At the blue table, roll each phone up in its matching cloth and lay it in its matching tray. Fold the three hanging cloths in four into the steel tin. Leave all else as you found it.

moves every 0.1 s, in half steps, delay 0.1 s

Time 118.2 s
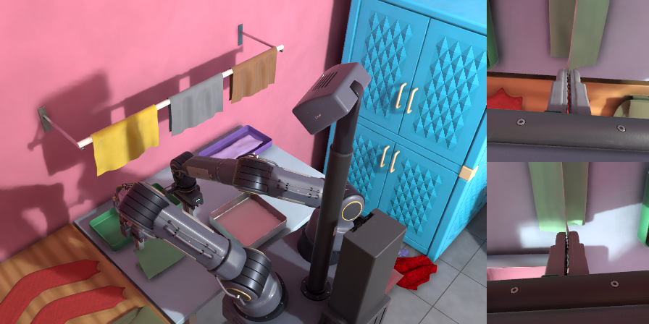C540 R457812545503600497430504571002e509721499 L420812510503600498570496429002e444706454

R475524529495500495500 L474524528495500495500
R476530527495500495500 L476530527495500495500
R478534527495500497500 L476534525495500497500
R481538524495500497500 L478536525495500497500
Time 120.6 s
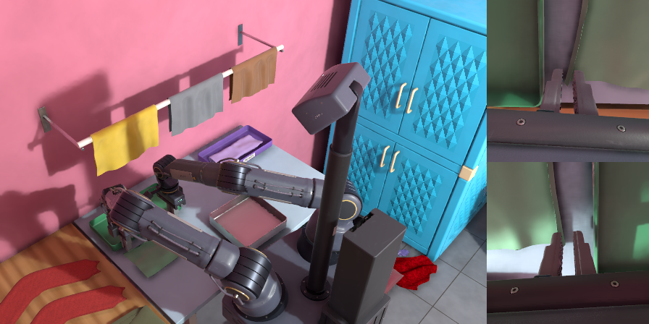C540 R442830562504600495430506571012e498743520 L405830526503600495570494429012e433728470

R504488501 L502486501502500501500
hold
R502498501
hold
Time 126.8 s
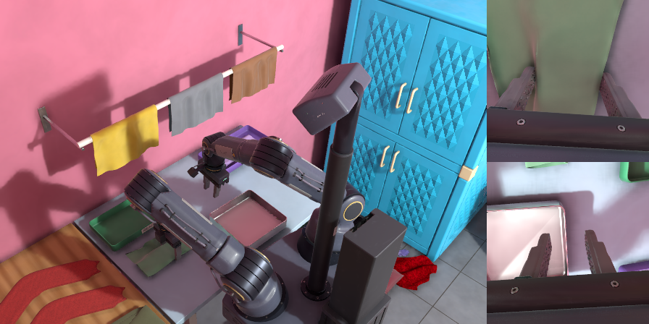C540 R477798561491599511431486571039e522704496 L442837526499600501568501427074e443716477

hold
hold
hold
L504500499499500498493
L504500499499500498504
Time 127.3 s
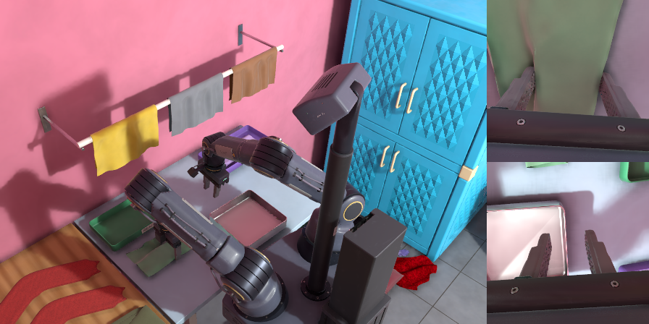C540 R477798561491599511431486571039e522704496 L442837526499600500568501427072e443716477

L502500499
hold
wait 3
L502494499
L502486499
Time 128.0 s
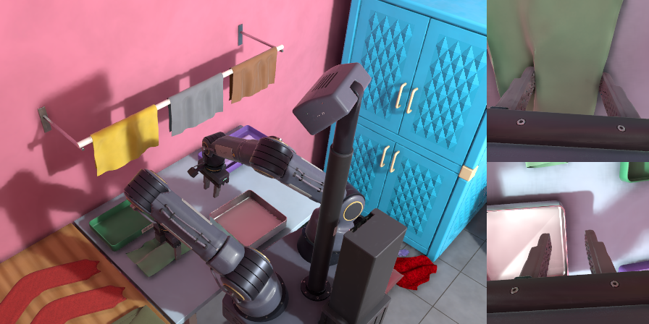C540 R477798561491599511431486571039e522704496 L442836526500600500568500427072e443716477

L502474499
L502462501
L502456501
L503454503500498500500
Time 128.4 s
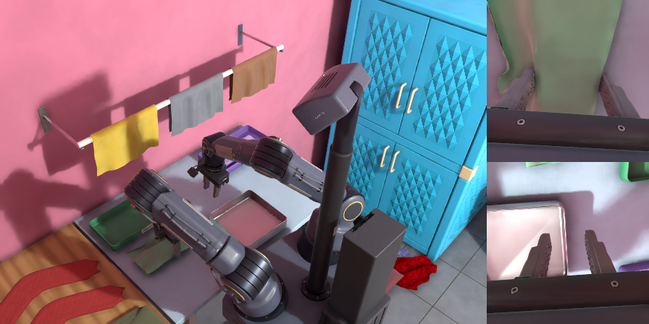C540 R477798561491599511431486571039e522704496 L443830526500600500568500427072e444713474

L499456504
L498458507
L494458510
L493462512
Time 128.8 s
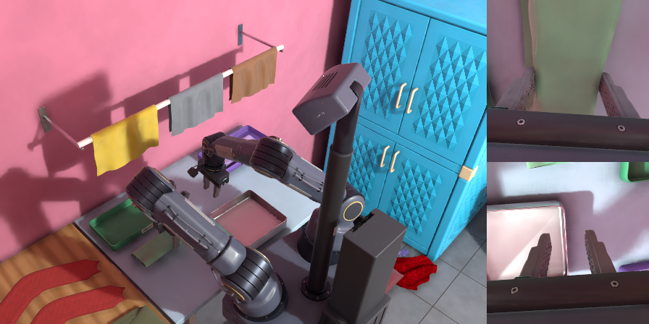C540 R477798561491599511431486571039e522704496 L442821527500600500569500428072e446708470

L494472510500498500500
L498480507
L501488504
hold
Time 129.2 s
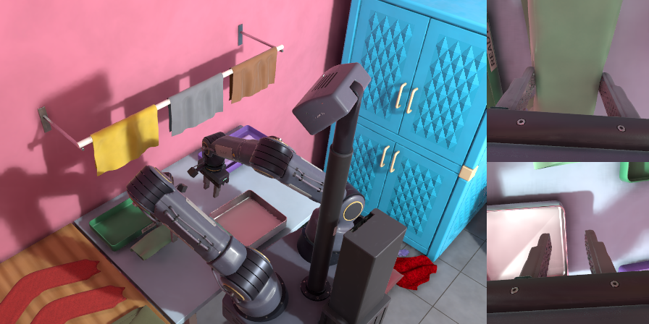C540 R477798561491599511431486571039e522704496 L440816529500600500570500428072e447707470

hold
hold
hold
L502498499
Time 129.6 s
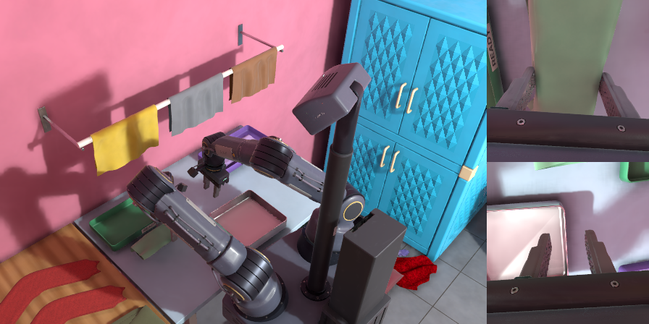C540 R477798561491599511431486571039e522704496 L440817529500600500570500428072e447707470

hold
hold
hold
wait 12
L498502507
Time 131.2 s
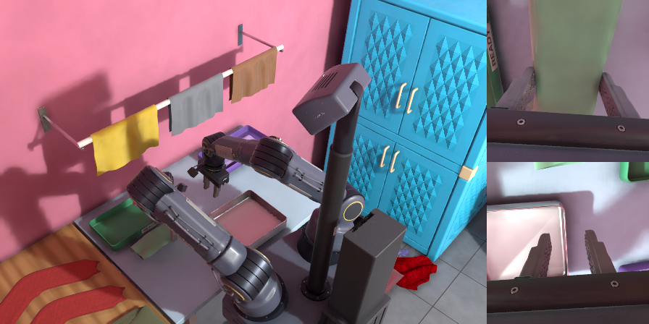C540 R477798561491599511431486571039e522704496 L440817529500600500570500428072e447707470

L491506515
L482514525501500502500
L476518533503500503500
L471518539
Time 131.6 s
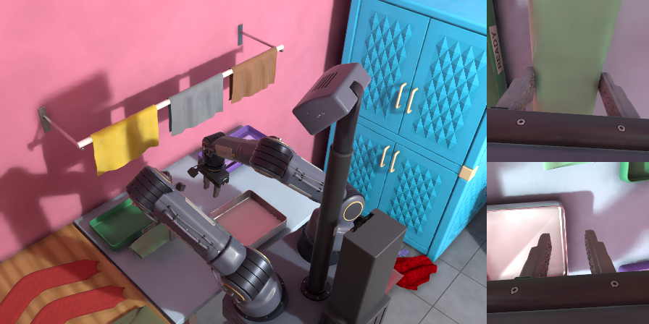C540 R477798561491599511431486571039e522704496 L437819533499600500570501428072e445711474

L469514539
L470512537
L470510537501498502500
L472508536
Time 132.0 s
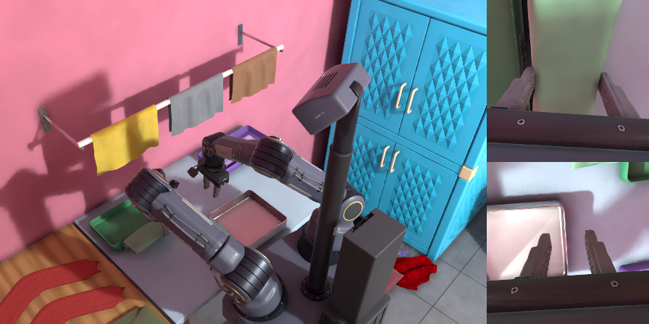C540 R477798561491599511431486571039e522704496 L430823541499600501570501428072e443718480

L472506536
L472502534
L472500534e489538520
L470500537e489540521
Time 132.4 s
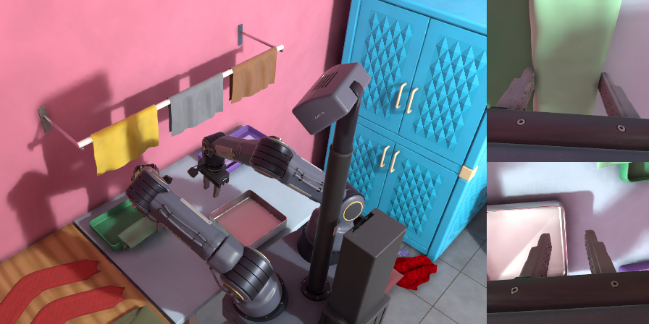C540 R477798561491599511431486571039e522704496 L423824549498600501570502429072e441726485

L468500535e497536528
L468498535
L471500532
L475500531
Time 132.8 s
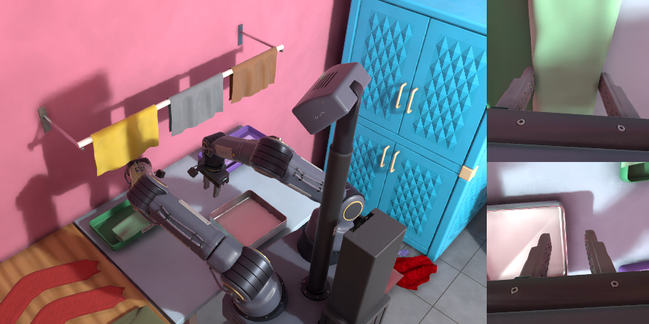C540 R477798561491599511431486571039e522704496 L416825557498600501570502429072e441733491

L480500526
L483506521
L487512514
L489516511
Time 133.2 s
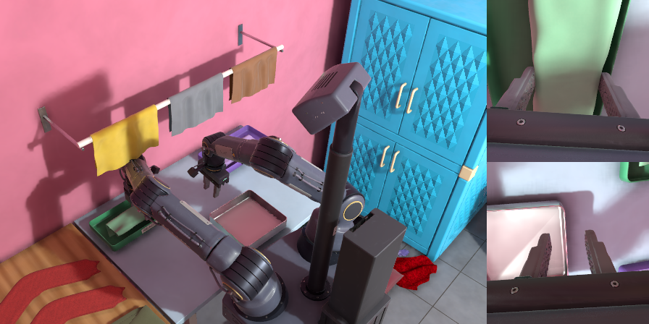C540 R477798561491599511431486571039e522704496 L412827563499600501570502429072e441740495

L490518511
L492518510500500500500
L494516510
L496516507499500498500
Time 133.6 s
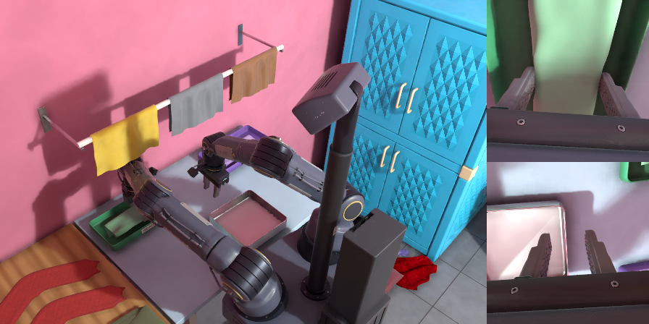C540 R477798561491599511431486571039e522704496 L409831565499600501570501429072e442746498

L495514505
L497510505
L501504502498500501500
L502500499
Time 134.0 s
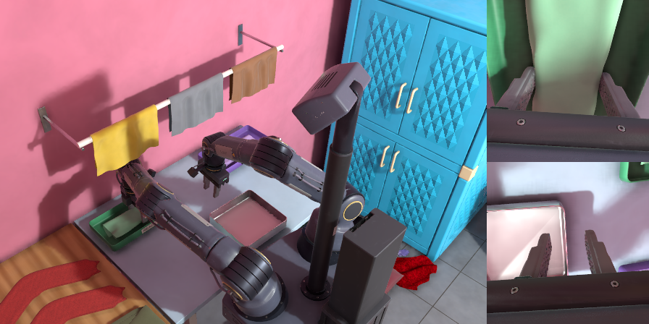C540 R477798561491599511431486571039e522704496 L408834566500600500570500429072e443750501

L502498499
hold
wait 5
L502498499
L502500499
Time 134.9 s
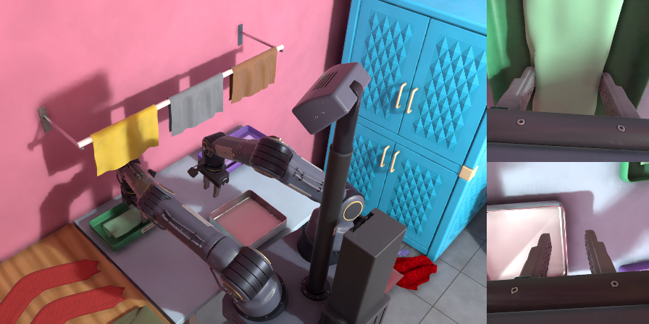C540 R477798561491599511431486571039e522704496 L408835566500600500570500429072e443750501

hold
L502500499
L502502499
L504502499
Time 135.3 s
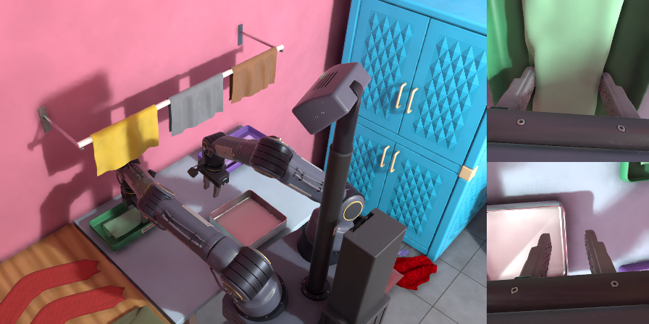C540 R477798561491599511431486571039e522704496 L408835566500600500570500429072e443751501

hold
L501502498
L501504498
L502496499500500500500
L504496499
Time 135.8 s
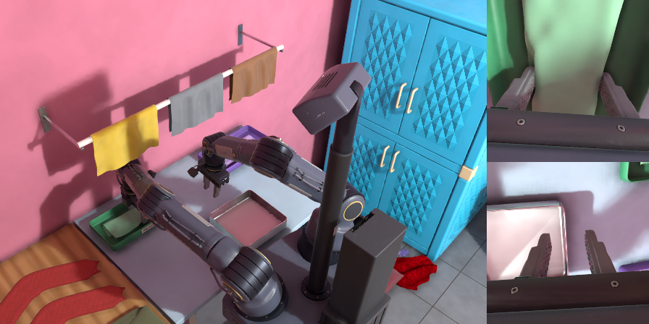C540 R477797561491599511431486571039e522704496 L408836566499600500570501429072e443751501

hold
hold
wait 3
L502500499500500500514
hold
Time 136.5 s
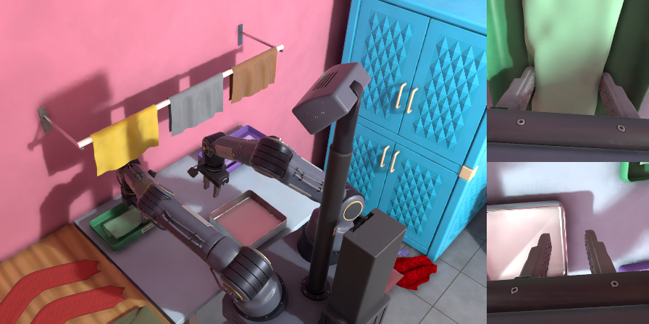C540 R477798561491599511431486571039e522704496 L408835566499600500570500429072e443751501

L503498497
hold
hold
L502498499
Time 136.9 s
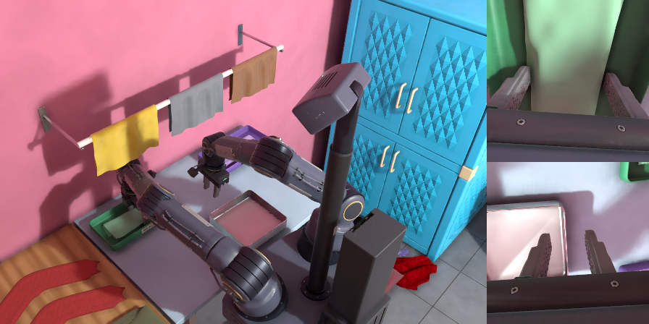C540 R477798561491599511431486571039e522704496 L408836566500600500570500429086e443751501

hold
hold
L502492499
L502486499
L504476499
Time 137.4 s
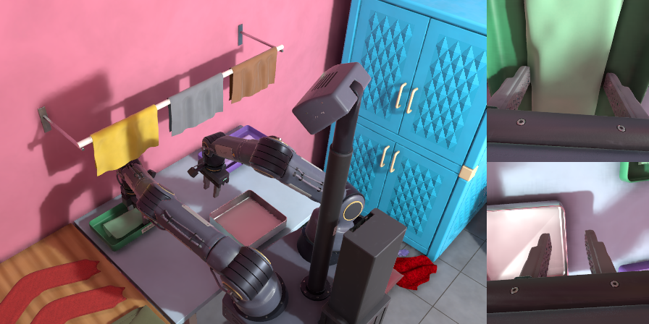C540 R477798561491599511431486571039e522704496 L408834566500600500570500429086e443750501

L506468498502498501500
L506460492505498503500
L512458484505500505497
L520466474
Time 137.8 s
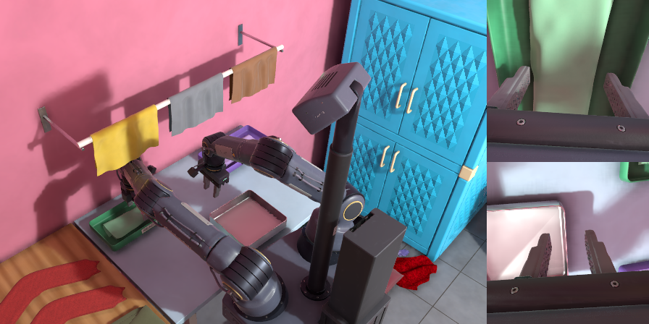C540 R477798561491599511431486571039e522704496 L409827565497600503571504429086e442741496

L530476463503500503493
L541486444503500503500
L552488424502500501496
L558490416502500501500
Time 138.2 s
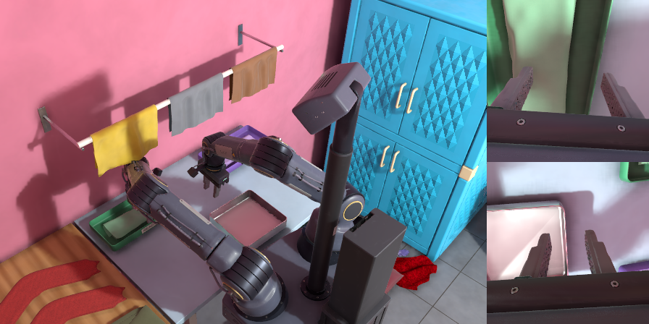C540 R477798561491599510431486571039e522704496 L417823553495600505570507429075e441726485

L557490417502500501491
L547482421501500502500
L538470426503500503491
L530454432503502503500
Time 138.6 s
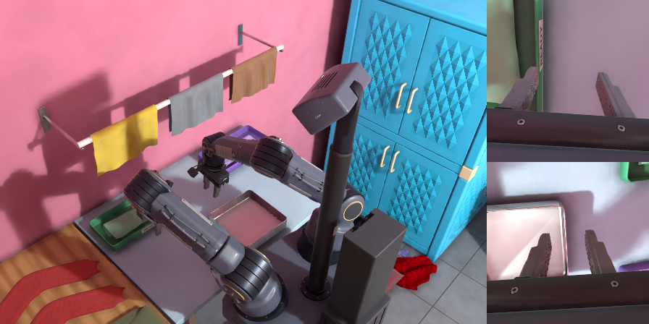C540 R477798561491599510431486571039e522704496 L427819536493599508570511430057e445711472

L526438433503500503491
L520426435505500505500
L513424441505500505497
L507440457503500503500
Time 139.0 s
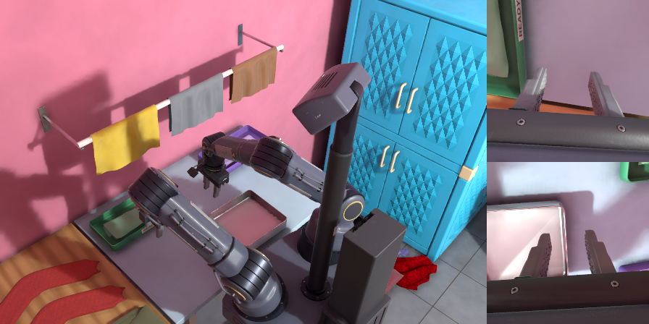C540 R477798561491599511431486571039e522704496 L431805522489599512570516430045e453698456

L505460474
L503480489
L501492498
hold
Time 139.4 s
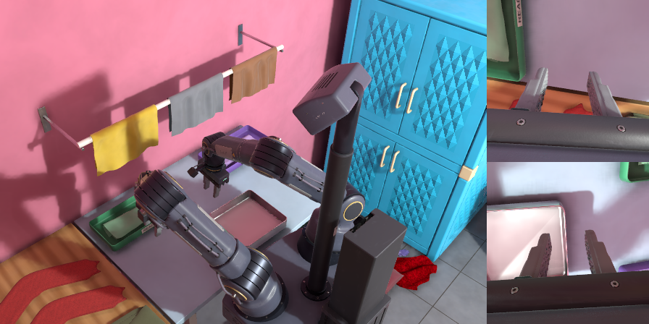C540 R477798561491599511431486571039e522704496 L431800519489599512569517430045e456695452

hold
hold
hold
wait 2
R502490499e498492501 L502490499e495494497
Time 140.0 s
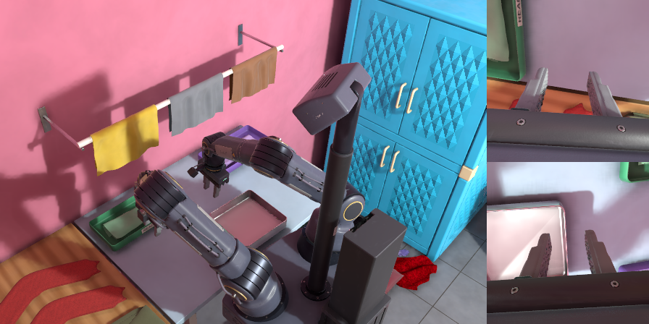C540 R477798561491599511431486571039e522704496 L431800519489599512570516430045e456695452

R502474499e498476501 L502474499e495480497
R502458499e501462502 L502458499e498464499
R504448501e502456501 L504448501e501456498
R504448501e502456499 L504448501e503456497
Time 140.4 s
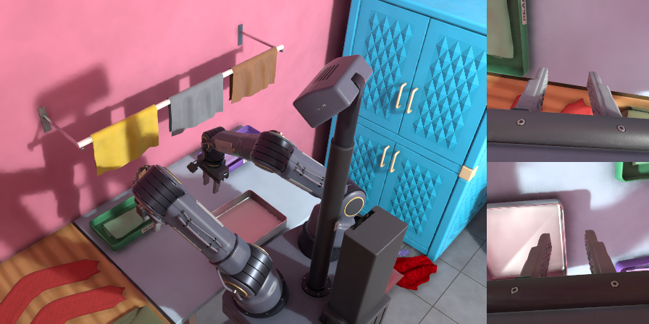C540 R477789561491599510431486571039e523697496 L431792519489599512570516430045e456688451

R502454499e500460500 L502454499e500458500
R502458499e498460501 L502458499e498460501
R502460501e499460502 L502458499e498460501
R504466501e497462503 L502464501e497462503
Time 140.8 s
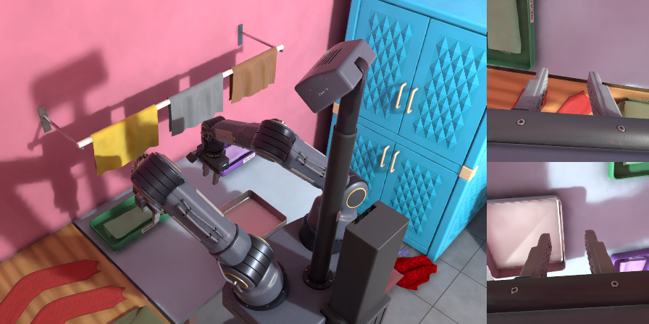C540 R477780561491599511431486571039e523688496 L431782519489599512570516430045e456679450

R504480499e493472504 L502480501e493472506
L504494499
hold
hold
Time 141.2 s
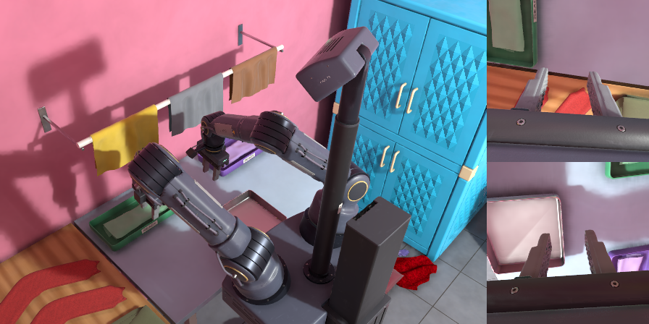C540 R477778561491599511431486571039e522684497 L431780519489599512570516430045e455675451

hold
hold
B500505500
B500517500
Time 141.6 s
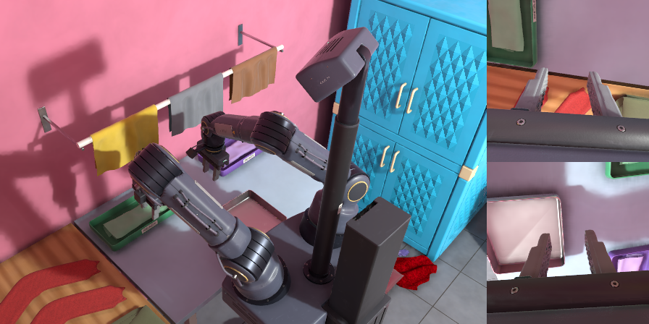C540 R477778560491599510431486571039e522684496 L431780518489599512570516430045e455675451

R499498498 B500527500
B500526500
B500516500
L505496505501500502500
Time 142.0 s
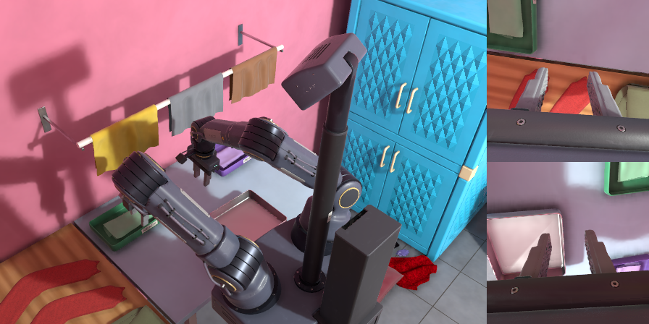C540 R469778553491599511430486571039e515684489 L423780510489599512570516430045e448675444

L510496508
hold
hold
hold
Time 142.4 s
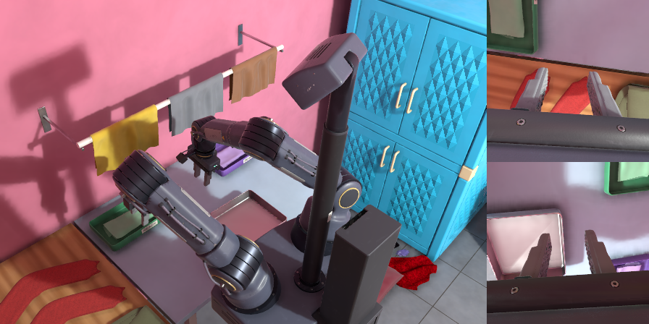C540 R470778554491599511431486571039e515684489 L424780512488599512569517430045e448675444

hold
hold
R501490498 L502488499
R497478495501500502503 L502476499
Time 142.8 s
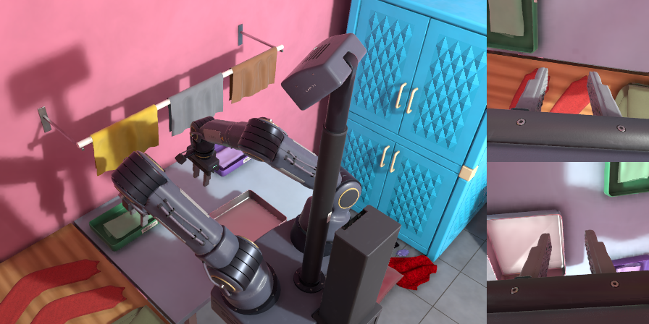C540 R469777553491599510431486571039e515684489 L423779512488599512569517430045e448675444

R492460492503500503500 L502456499502500501500
R487442489505500505505 L502436499503500503500
R482428486506498507500 L500422500503500505500
R480418487506498507500 L498412501505500505500
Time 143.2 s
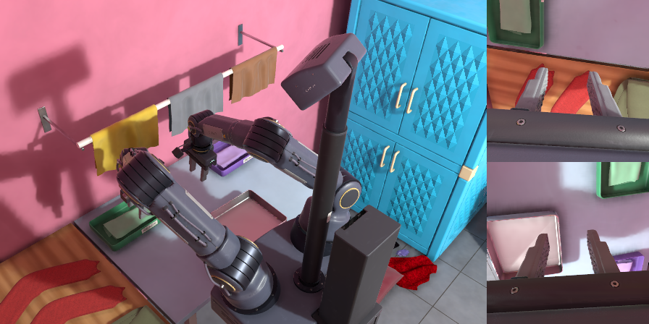C540 R466765551487598514431481570044e520681485 L423766511486598514569520431045e454671438

R480418487505500505500 L498410501505500505500
R478416487506500507500 L498410501505500505500
R479416489506500507500 L499412502505500505500
R479412491506500507503 L497410503505500505500
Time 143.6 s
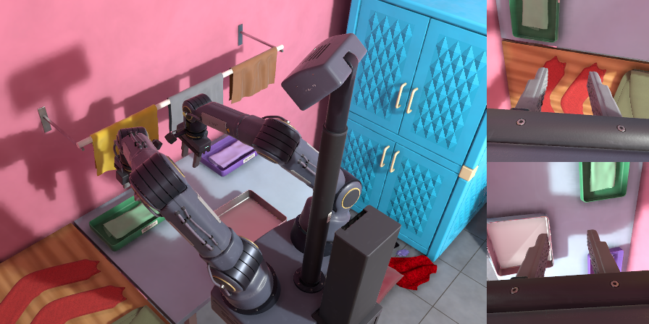C540 R461747548483597518432475569044e525678481 L422747512482597519568526432045e462667432

R477410492508500508500 L493408506506500507500
R473406493511500510500 L492404508508500508500
R474408495509500510500 L490408509509500510500
R477412498506500509500 L489414511508500508500
